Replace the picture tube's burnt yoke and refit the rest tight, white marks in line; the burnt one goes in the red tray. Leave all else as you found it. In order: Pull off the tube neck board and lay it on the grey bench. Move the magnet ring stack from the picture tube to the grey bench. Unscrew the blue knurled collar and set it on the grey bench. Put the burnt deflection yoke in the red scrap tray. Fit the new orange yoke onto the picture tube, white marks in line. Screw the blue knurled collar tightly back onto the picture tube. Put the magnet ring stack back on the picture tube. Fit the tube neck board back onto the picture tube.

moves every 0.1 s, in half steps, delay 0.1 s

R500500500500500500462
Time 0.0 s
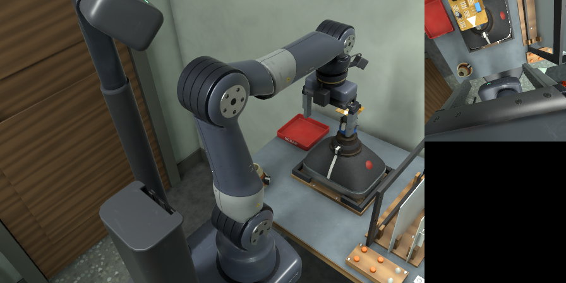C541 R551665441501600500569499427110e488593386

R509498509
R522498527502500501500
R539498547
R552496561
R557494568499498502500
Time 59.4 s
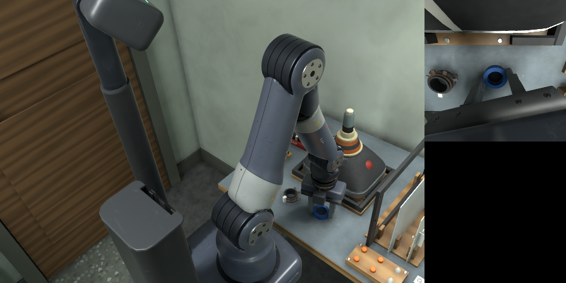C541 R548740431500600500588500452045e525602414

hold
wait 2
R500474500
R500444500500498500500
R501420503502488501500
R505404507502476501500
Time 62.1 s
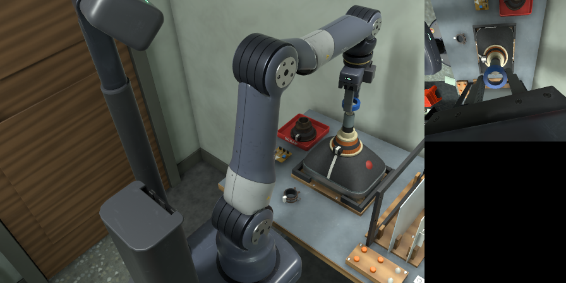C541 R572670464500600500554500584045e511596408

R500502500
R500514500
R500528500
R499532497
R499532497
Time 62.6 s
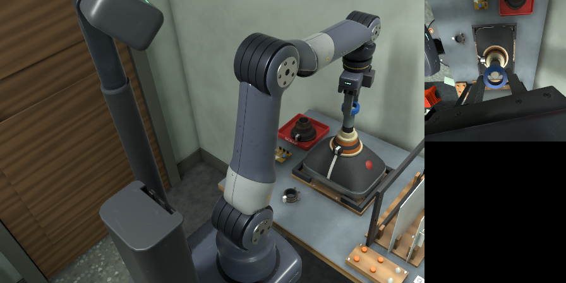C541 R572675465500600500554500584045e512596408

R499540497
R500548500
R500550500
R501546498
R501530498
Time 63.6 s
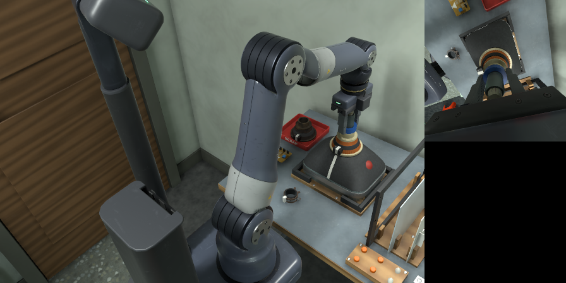C541 R572690464500600500590500544044e515598411

R500502500499612502500
R500502500499610502500
R500502500499614502500
R500502500499614502500
R502502501499610502500
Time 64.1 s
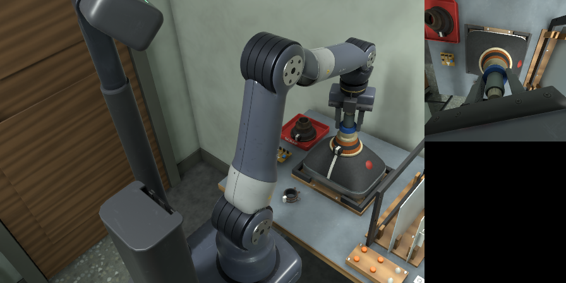C541 R571690464500600501583500444044e515598411

R502500501499610502500
R503500499500612500500
R503500499500614500500
R503500499500612500500
R503500499500614500500
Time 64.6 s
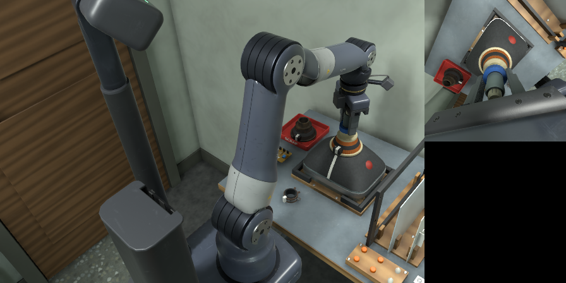C541 R571690465500600501493501400044e515598411

R503500499500612500500
R503500499497612501500
R503500499497612501500
R501500498498612499500
R501500498498614499500
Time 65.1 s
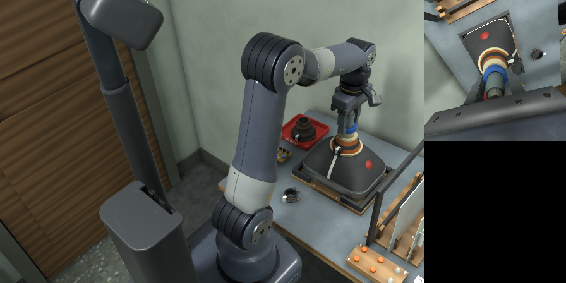C541 R571690465500600501410501456044e515598411

R501500498499604502500
R501500498499564502500
R501500498499524502500
hold
hold
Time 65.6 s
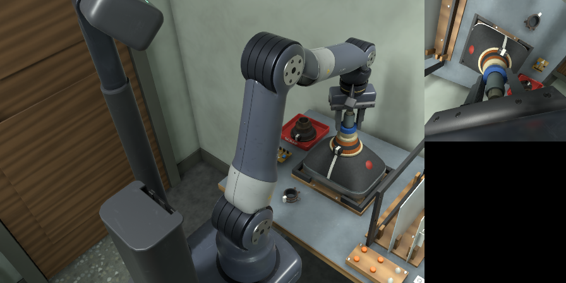C541 R572690465500600500400500505044e515598411

R501500498500498500510
R501500498500498500508
hold
R499500497499500502500
R499498497499494502500
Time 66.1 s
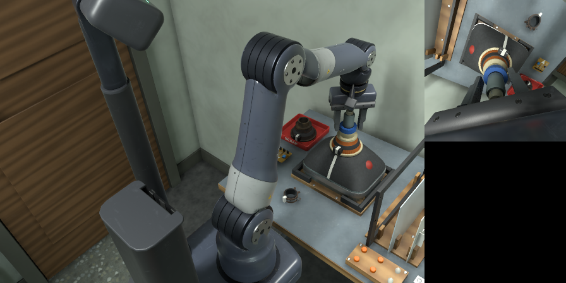C541 R572690465500600500400500505052e515598411

R501498498500456500500
R500498500503416499500
R498500499502400501500
R499500497500396500500
R501500498501396498500
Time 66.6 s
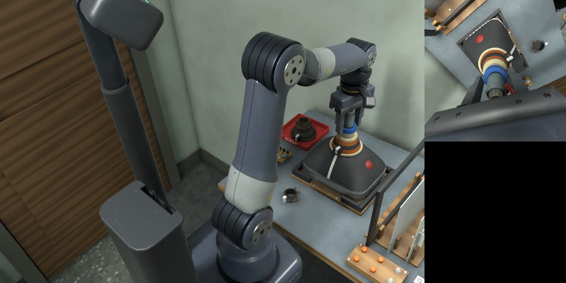C541 R572690464500600500421500439052e515598411

R500498500503394499500
R498498499502396501500
R499498497500396500500
R501500498500394500500
R500500500500396500500
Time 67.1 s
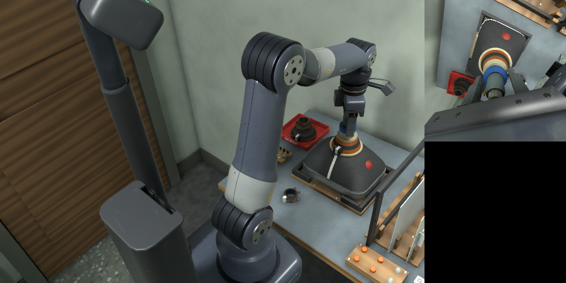C541 R572690465500600500508500400052e515598411

R499500497500396500500
R499498497503396499500
R501498498503396499500
R500498500500396500500
R500500500500396500500
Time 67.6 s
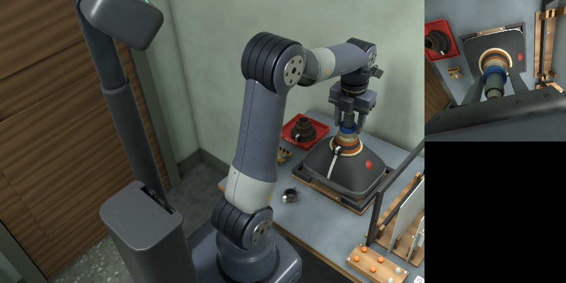C541 R572690465500600500587500451052e515598411

R499500497500396500500
R499498497501396498500
R498498499503396499500
R500500500502396501500
R501500498500396500500
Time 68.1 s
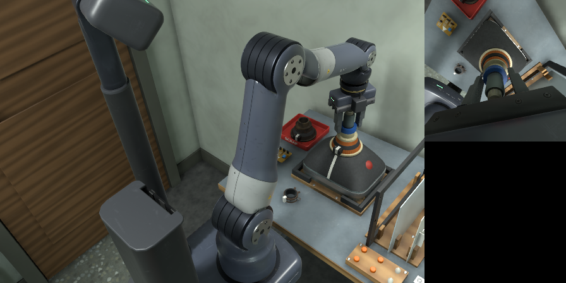C541 R572690465500600501590500545052e515598411

R501498498501394498500
R499498497501396498500
R499500497500396500500
R498500499500402500500
R500498500502440501500
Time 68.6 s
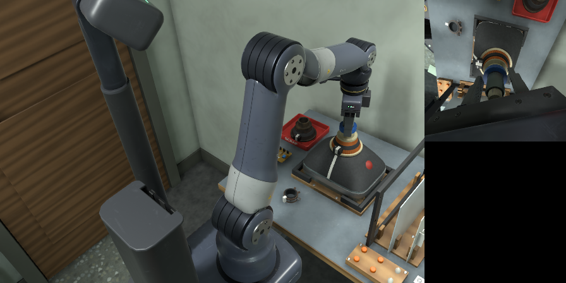C541 R572690465500600500514500599052e515598411

hold
R501500498500498500500
R499500497500500500480
hold
hold
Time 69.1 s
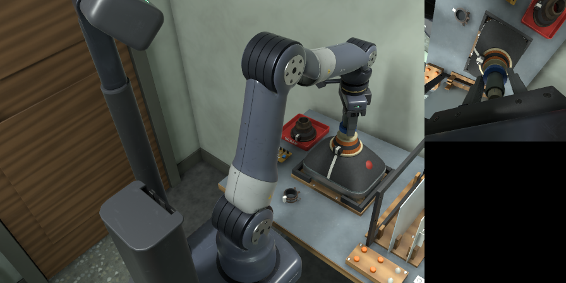C541 R572690465500600500504500600045e515598411

hold
R501498498500508500500
R501498498500548500500
R501498498498588499500
R500498500498608499500
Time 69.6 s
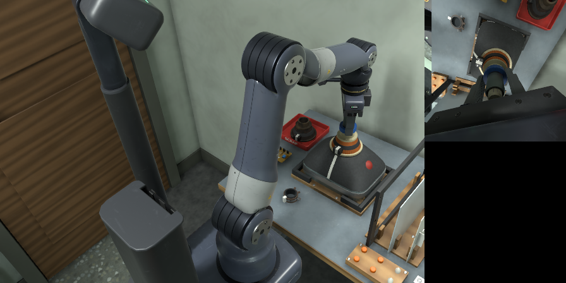C541 R572690464500600500538500593044e515598411

R500498500498612499500
R500498500497612501500
R500500500499610502500
R500500500499610502500
R500500500499612502500
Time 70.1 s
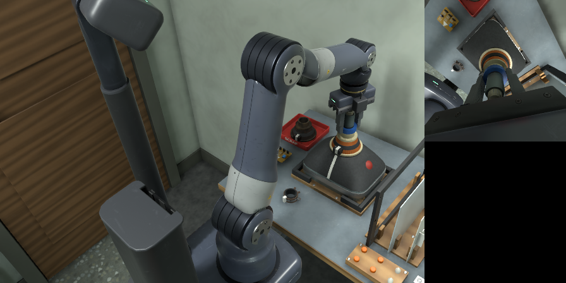C541 R572690464500600501599499514044e515598411

R500500500499612502500
R500498500499610502500
R500500500499612502500
R502500501499612502500
R503500499499610502500
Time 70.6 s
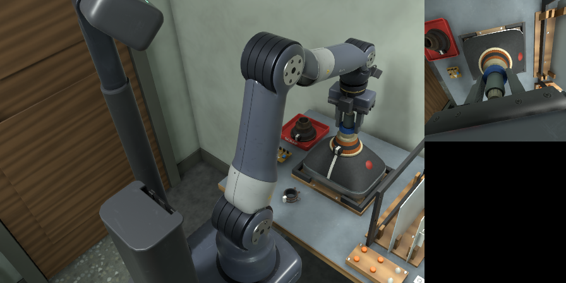C541 R571690464500600500561500421044e515598411

R503500499500612500500
R503500499500612500500
R503500499500610500500
R503500499500612500500
R503500499498612499500
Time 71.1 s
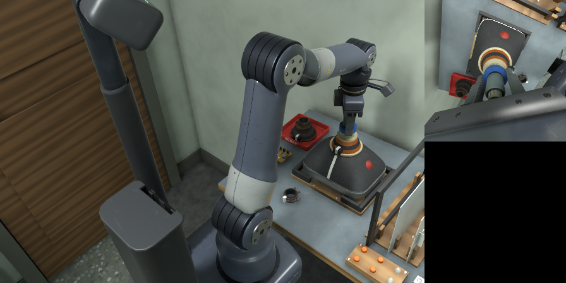C541 R571690465500600501463500407044e515598411

R503500499498614499500
R501500498498604499510
R501498498498566499508
hold
R501500498
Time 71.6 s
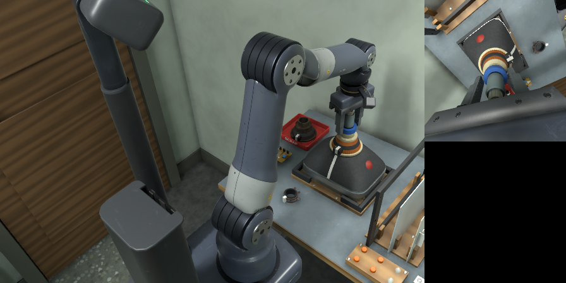C541 R572690465500600500411501454052e515598411

R501500498500492500500
R499500497500454500500
R498498499502412501500
R498498499502392501500
R501500498500390500500
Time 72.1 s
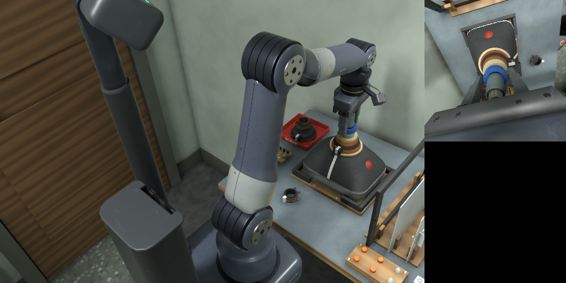C541 R572690465500600501448501414052e515598411

R501500498500390500500
R500498500500390500500
R498498499503390499500
R499500497503386499500
R499500497500388500500
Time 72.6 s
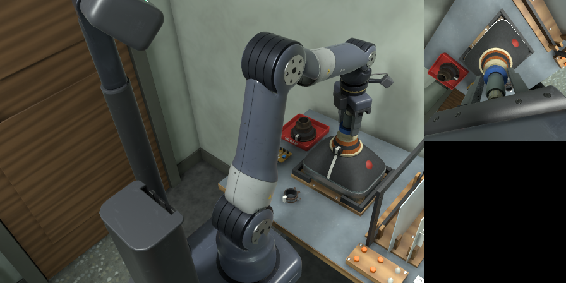C541 R572690465500600501548501412052e515598411

R501500498500390500500
R500498500500388500500
R499498497501390498500
R498500499503388499500
R501500498502388501500
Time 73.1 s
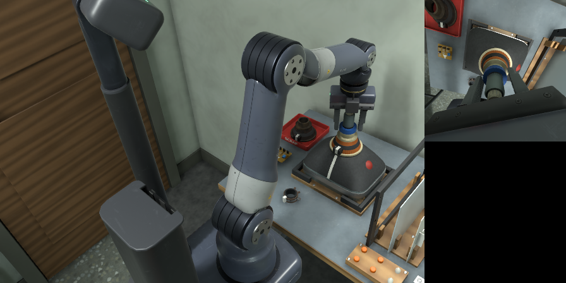C541 R572690465500600501600500498052e515598411

R501498498500390500500
R501498498501388498500
R498498499501388498500
R498500499500390500500
R498500499500390500500
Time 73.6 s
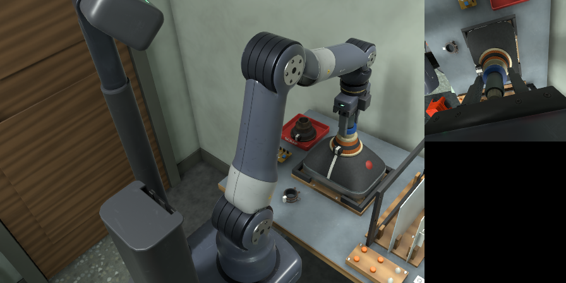C541 R572690465500600500552500586052e515598411

R501500498502398501500
R501498498502436501500
hold
hold
R499500497501500498480
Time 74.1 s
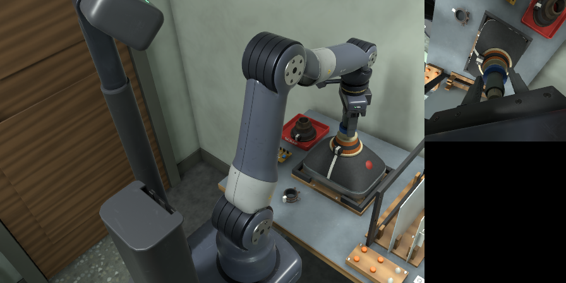C541 R572690465500600500505500600052e515598412

hold
R498498499500500500500
hold
hold
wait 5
R500496500498546499500
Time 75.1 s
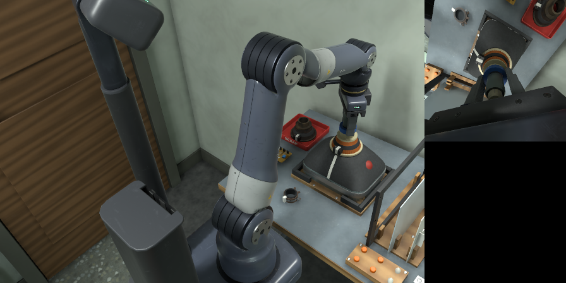C541 R572690465500600501505499600044e515598411

R500498500497594501500
R500498500499610502500
R500498500500610500500
R500498500500612500500
R500498500499612502500
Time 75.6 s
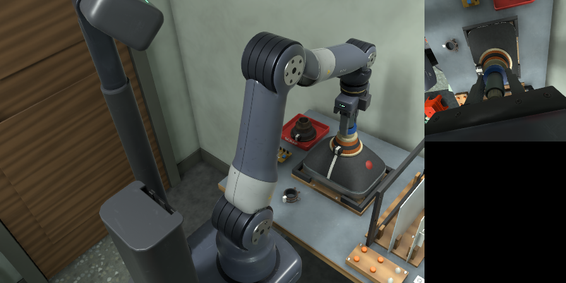C541 R572690464500600501578499562044e515598411

R500498500499614502500
R500498500497612501500
R500498500499610502500
R500498500499610502500
R500498500499614502500
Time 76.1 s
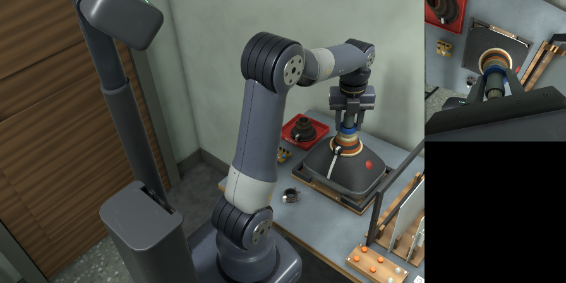C541 R572690464501600500593499463044e515598411

R500498500501614503500
R502498501501612503500
R502498501501612503500
R502498501500612500500
R502498501500612500500
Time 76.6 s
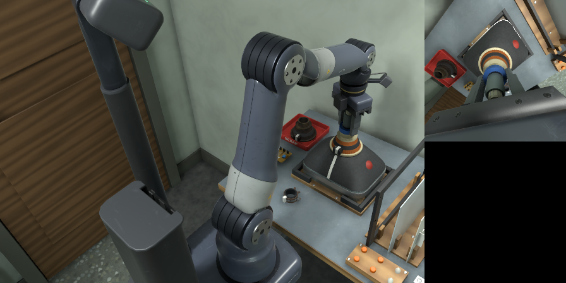C541 R571690465500600500514500401044e515598412

R502498501500612500500
R503498499500608500500
R501498498500600500500
R501498498500586500500
R501498498500560500500
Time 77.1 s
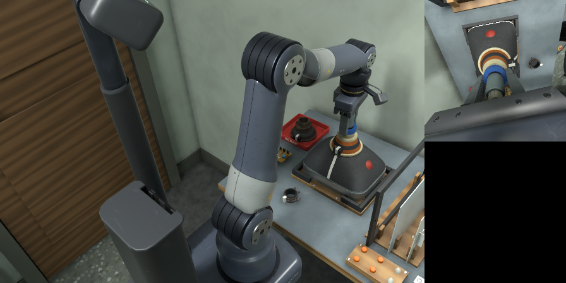C541 R571691465500600501425500433044e515598411

R501498498500532500500
R501498498500520500500
R501498498500518500500
R501498498500518500500
R501498498498518499500
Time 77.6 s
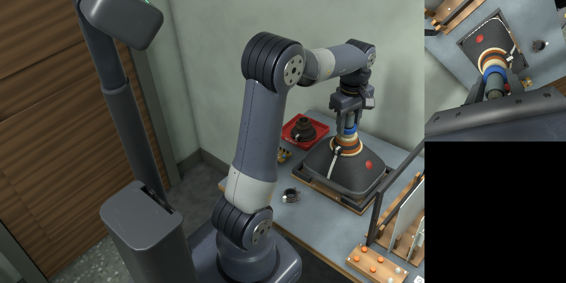C541 R572691465500600501409501458044e515598411

R501498498497518501500
R501498498499518502500
R501498498500518500500
R501498498499520502500
R501498498499520502500
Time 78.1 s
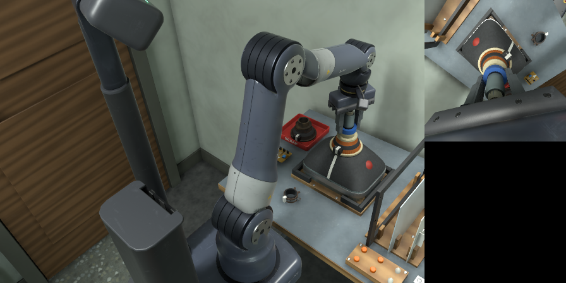C541 R572691465500600501404501474044e515598411

R501498498499518502500
R501500498500496500500
hold
hold
hold
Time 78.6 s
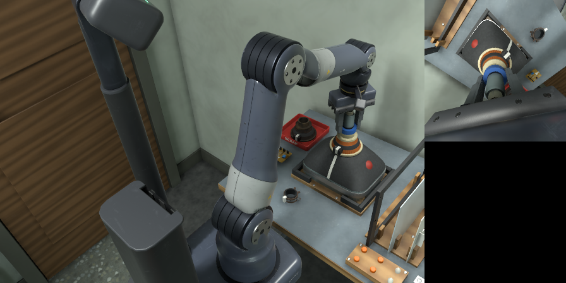C541 R572691465500600501402500478043e515598411

hold
R501500498500506500500
R501500498500514500500
R501500498500514500500
hold
hold
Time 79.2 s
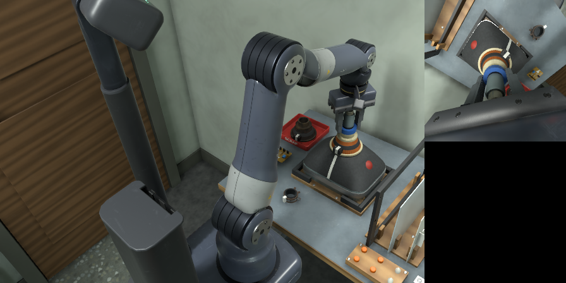C541 R572691465500600501401500483043e515598411

R500500500500504500515
hold
hold
R499498497
R499498497500494500500
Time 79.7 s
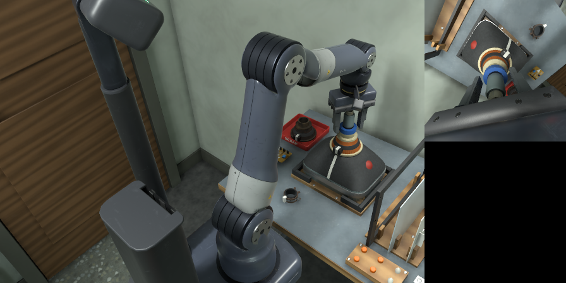C541 R572691465500600501401500485058e515598411

R499498497500454500500
R500500500500412500500
R500500500500392500500
R499494497500394500500
R499468497502418501500
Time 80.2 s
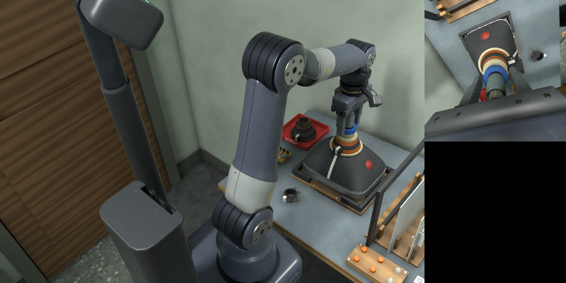C541 R572690465500600500437500422058e515598412

R499438497502446501500
R499416497500458500500
R495406497500462500500
R476426490500462500500
R452454480500462500500
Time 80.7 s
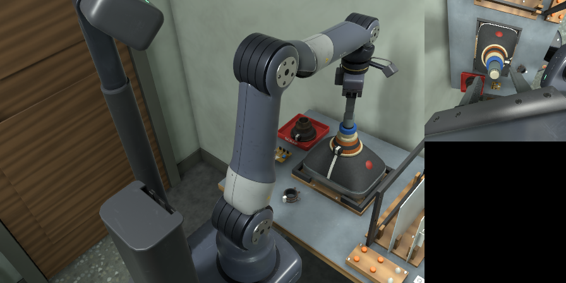C541 R569670464500600500476500403058e509595406

R428488470500464500500
R415512463500464500500
R417540464500462500500
R428562470500462500500
R440578476500462500500
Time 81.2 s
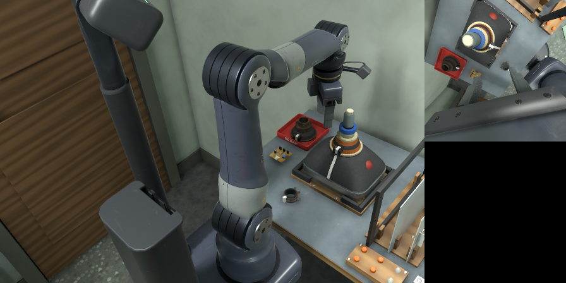C541 R549676456501600500511500401058e496593394

R448586478502462501500
R452590480501464503500
R452590480499464502500
R454590481500462500500
R458590481500462500500
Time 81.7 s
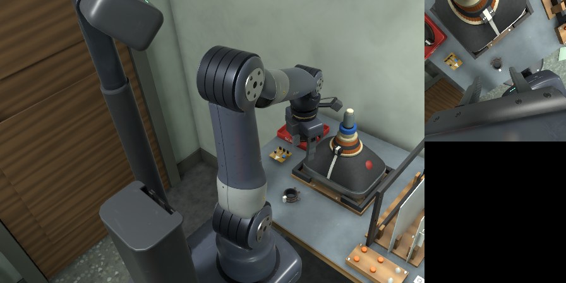C541 R535701450500600500546500411058e496593395

R465594484500462500500
R474594489500462500500
R486578493502464501500
R495558497502466501500
R498532499500478500500
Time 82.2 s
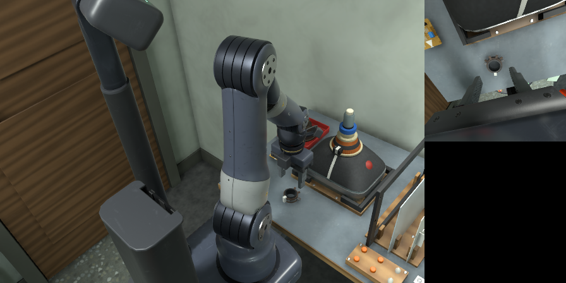C541 R529723448500600500574500432058e504595408

hold
hold
R501498498
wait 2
R503500499
hold
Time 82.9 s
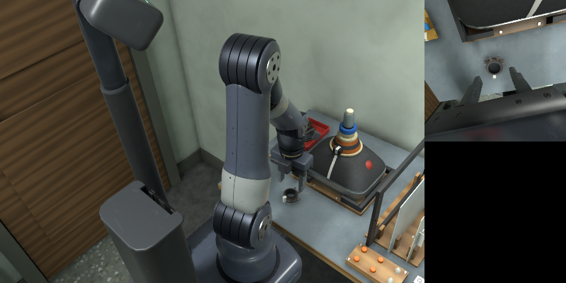C541 R529725448500600500576500435058e505595409

hold
hold
R500520500
R500540500
R498548499500502500500
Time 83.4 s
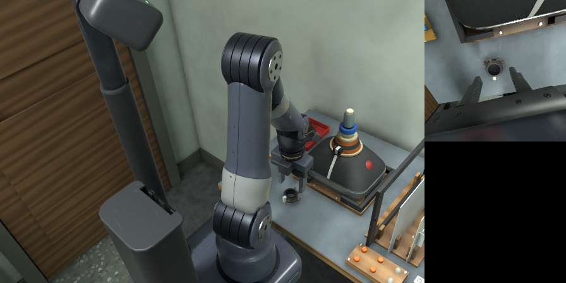C541 R530729448500600500576500435058e507597413

R498542499
R500532500
R500520500
R500510500
hold
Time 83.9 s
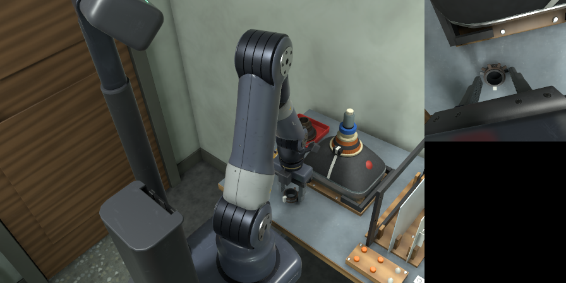C541 R529737448500600500575500434058e512600421

hold
R501498498500500500472
hold
hold
hold
hold
